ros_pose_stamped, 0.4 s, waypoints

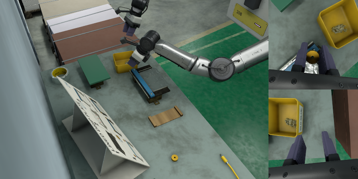R 554 -375 1001, 46 8 -88, 3 -100 -8, 36. L 632 -146 988, 32 -38 -87, -76 -65 0, 26. Base. Camera 1030 737 1806, -29 -63 -72, -90 43 -1
right_pose: {position: {x: 0.5545, y: -0.3750, z: 1.0007}, orientation: {x: -0.970, y: -0.006, z: -0.238, w: 0.042}}
right_gripper: {position: 0.0360}
left_pose: {position: {x: 0.6321, y: -0.1456, z: 0.9881}, orientation: {x: 0.877, y: -0.406, z: 0.234, w: 0.109}}
left_gripper: {position: 0.0259}
base: {forward: 0.0000, left: 0.0000, turn_left: 0.000}

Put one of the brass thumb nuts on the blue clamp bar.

right_pose: {position: {x: 0.5549, y: -0.3743, z: 1.0008}, orientation: {x: -0.970, y: -0.005, z: -0.238, w: 0.042}}
left_pose: {position: {x: 0.6290, y: -0.1545, z: 0.9901}, orientation: {x: 0.876, y: -0.406, z: 0.234, w: 0.109}}
left_gripper: {position: 0.0000}
